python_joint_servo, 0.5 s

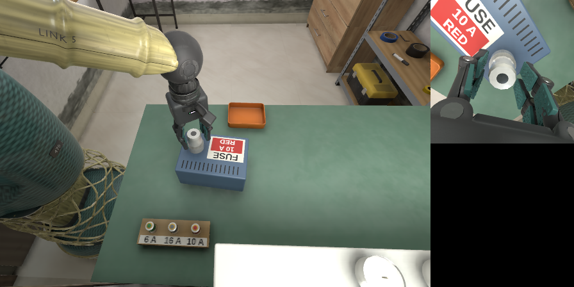R joints 154 5 29 101 -19 -59 96, 688 -16 160, 0 0 -100, -88 -47 0, 53. Torso joints 408. Camera 773 -338 599, -5 56 -83, 100 5 -3
arm.servo_j([2.691, 0.084, 0.498, 1.768, -0.328, -1.025, 1.677])
arm.gripper.move(0.053)
torso.move(0.408)

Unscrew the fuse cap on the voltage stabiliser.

arm.servo_j([2.770, -0.104, 0.316, 1.770, -0.028, -0.984, 2.355])
arm.gripper.move(0.054)
torso.move(0.407)
